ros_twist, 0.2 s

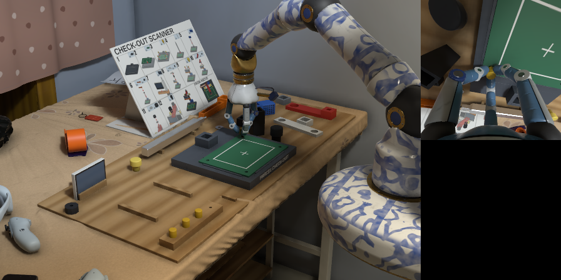R 598 -241 63, 0 0 -100, 30 95 0, 10, tips 0 -13 145, 11 7 146, -12 7 146. Base. Camera -242 1282 829, 48 -77 -42, -85 -53 -1

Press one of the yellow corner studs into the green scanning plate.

twist: {linear: {x: -0.001, y: 0.000, z: -0.006}, angular: {x: 0.00, y: 0.00, z: 0.00}}
gripper: {position: 0.022}
thumb: {thumb_x: 0.000, thumb_y: 0.000, thumb_z: 0.000}
index: {index_x: 0.000, index_y: 0.000, index_z: 0.000}
middle: {middle_x: 0.000, middle_y: 0.000, middle_z: 0.000}
cmd_vel: {linear: {x: 0.000, y: 0.000}, angular: {z: 0.00}}
